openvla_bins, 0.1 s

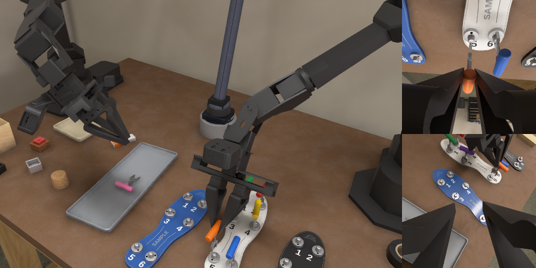R -138 6 645, 60 73 33, 14 31 -94, 28. L 29 156 633, -31 95 -2, 86 28 -42, 10. Camera 564, 1 -83 -56

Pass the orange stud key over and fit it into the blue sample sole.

128 128 128 128 128 128 108 124 120 128 129 141 131 2
